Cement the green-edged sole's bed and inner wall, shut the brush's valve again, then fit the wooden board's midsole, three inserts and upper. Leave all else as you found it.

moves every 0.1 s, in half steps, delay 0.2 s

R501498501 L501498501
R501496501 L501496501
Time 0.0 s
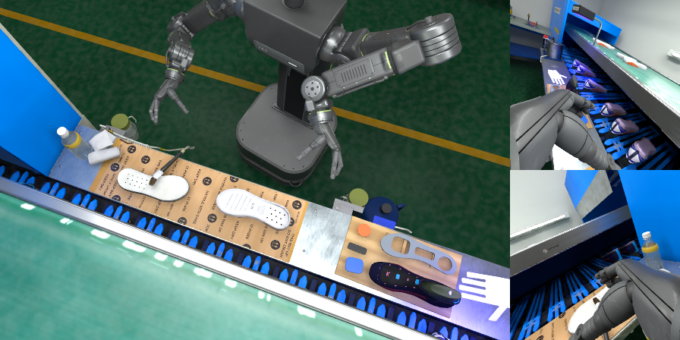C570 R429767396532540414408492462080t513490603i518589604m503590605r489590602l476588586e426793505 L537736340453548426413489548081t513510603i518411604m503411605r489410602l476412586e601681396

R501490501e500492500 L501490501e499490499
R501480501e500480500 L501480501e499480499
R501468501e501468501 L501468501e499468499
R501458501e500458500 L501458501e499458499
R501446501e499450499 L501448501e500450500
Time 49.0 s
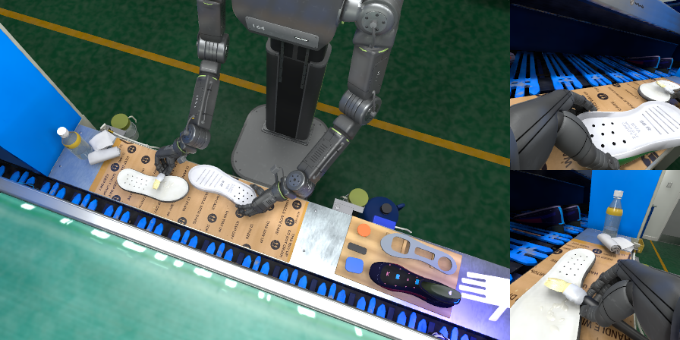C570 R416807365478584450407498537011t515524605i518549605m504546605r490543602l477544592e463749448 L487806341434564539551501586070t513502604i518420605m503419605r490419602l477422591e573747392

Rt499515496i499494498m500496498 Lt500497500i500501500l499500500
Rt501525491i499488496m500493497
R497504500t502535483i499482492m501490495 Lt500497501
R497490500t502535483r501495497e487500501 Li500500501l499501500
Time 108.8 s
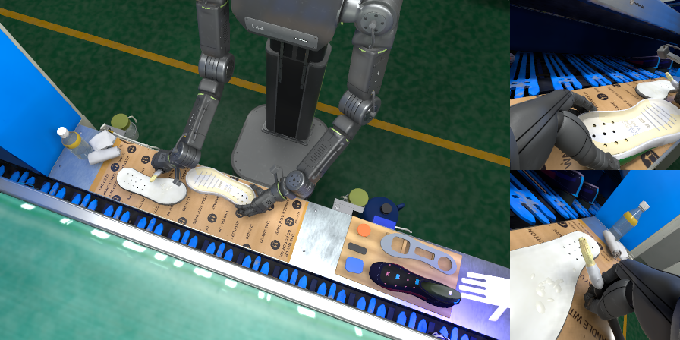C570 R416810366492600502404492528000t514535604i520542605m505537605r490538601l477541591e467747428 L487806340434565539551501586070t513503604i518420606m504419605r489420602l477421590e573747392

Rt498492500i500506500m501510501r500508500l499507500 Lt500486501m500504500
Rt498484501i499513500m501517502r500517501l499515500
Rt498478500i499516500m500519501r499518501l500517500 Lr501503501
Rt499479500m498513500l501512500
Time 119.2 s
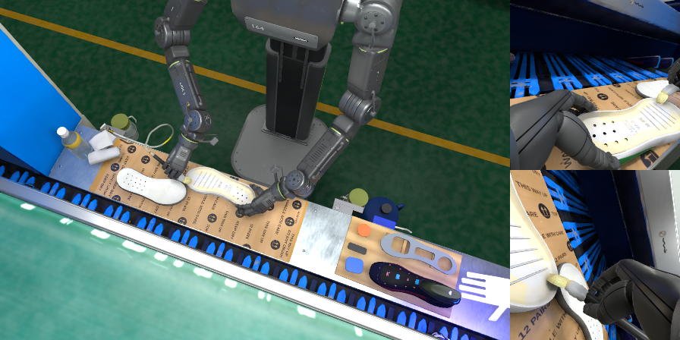C570 R429795359450586490481478404010t512529604i517552605m504550605r489547602l477548592e432740454 L487806340434565538551501586070t514502604i518420606m504419605r489420602l477421590e573747393

R528500486496504496500
R533500487496504496500
R535502490496506496500
R534502494496506496500 Lt499487501r500502500
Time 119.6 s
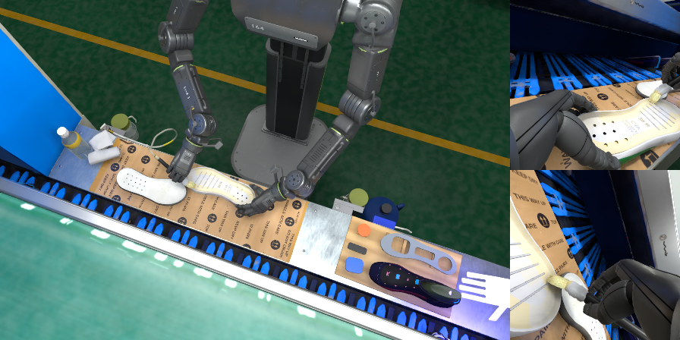C570 R433795355451587489479476405010t512529604i517552605m504550605r489547602l477548592e435741451 L487806340434565538551501586070t514502604i518420606m504419605r489420602l477421590e573747393

R514500500499502499500
R493498504501498501500
R476498510503494503500
R470498513504494504500
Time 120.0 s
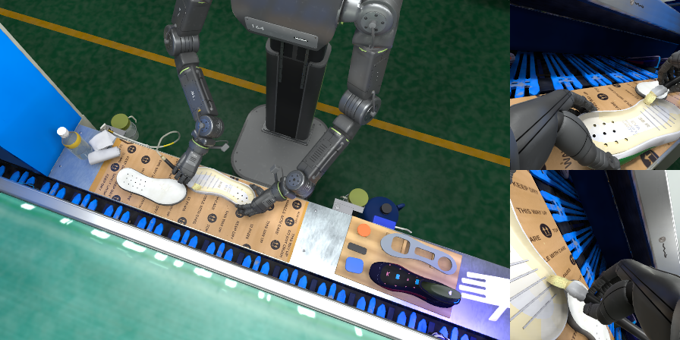C570 R437796354453587489476475406010t512529604i517552605m504550605r489547602l477548592e439743450 L487806340434565538551501586070t514502604i518420606m504419605r489420602l477421590e573747393

R470498515503496506500
R474498517503496506500
R477498520504496504500
R480496523504496504500t500520492i500486495m500495498l500499500
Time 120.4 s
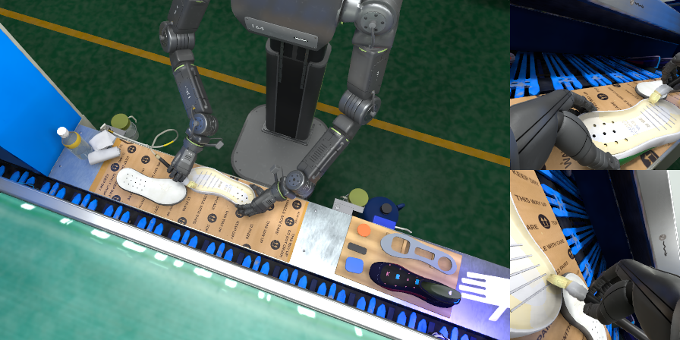C570 R432796356451586489479476405010t512529604i517552605m504550605r489547602l477548592e435742452 L487806340434565538551501586070t514502604i518420606m504419605r489420602l476421590e573747393

R483498525
R484498527501498504500
R490498530501498501500
R494498531501496501500e482486521
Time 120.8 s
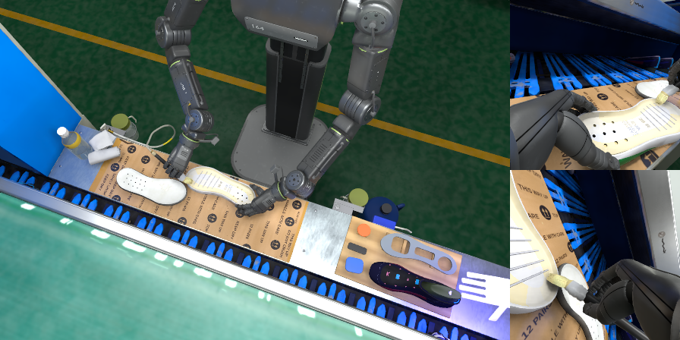C570 R429795360450586490481478404010t513529604i518552605m504550605r489547602l477547592e432740455 L487806340434565538551501586070t513502604i518420606m504419605r489420602l476420590e573747393

R500500531e483488523
R506500531
R510500530500498500500 Lt499487501r501502500l498501500
R517500526500496500500
